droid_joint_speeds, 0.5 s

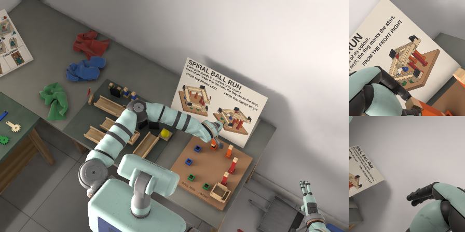R joints 3 63 47 106 126 -78 -6, 457 -463 1042, 49 29 -82, 71 41 57, 81, tips 13 -10 103, 18 89 104, 3 90 105. L joints 105 29 -88 84 83 -83 110, 594 -40 881, -1 1 -100, -100 1 1, 5, tips 13 -26 104, 13 -49 106, 6 -37 53. Torso joints 175. Base. Camera -203 -299 2501, 42 25 -87, 53 -85 1

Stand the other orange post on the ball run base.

[0.00, 0.00, 0.00, 0.00, 0.00, 0.00, 0.00, 0.00, 0.000, 0.000, 0.000, 0.000, 0.000, 0.000, 0.000, 0.000, 0.000, -0.01, -0.04, -0.03, -0.03, -0.02, 0.03, 0.01, 1.00, 0.000, 0.000, 0.000, 0.000, 0.000, 0.000, 0.000, 0.000, 0.000, 0.000, 0.000, 0.000, 0.000]
